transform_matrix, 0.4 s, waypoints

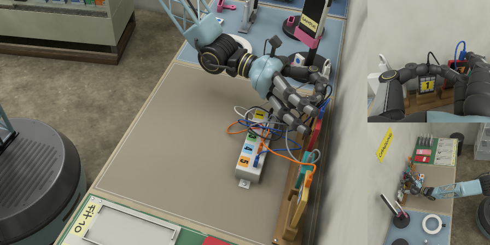R 1110 96 138, 97 -26 -1, -26 -97 1, 0, tips 0 -14 159, 30 95 176, 0 10 161, -30 95 176. Camera 1022 -598 721, -23 64 -73, 94 33 -1
matrix: 0.009 -0.257 0.966 1.110 0.006 -0.966 -0.257 0.096 1.000 0.008 -0.007 0.138; gripper: 0.000; thumb: 0.000 -0.014 0.159; index: 0.030 0.095 0.176; middle: 0.000 0.010 0.161; ring: -0.030 0.095 0.176

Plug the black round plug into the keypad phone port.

matrix: 0.010 -0.257 0.966 1.110 0.006 -0.966 -0.257 0.097 1.000 0.008 -0.008 0.130; thumb: 0.000 0.008 0.142; middle: 0.000 -0.024 0.134
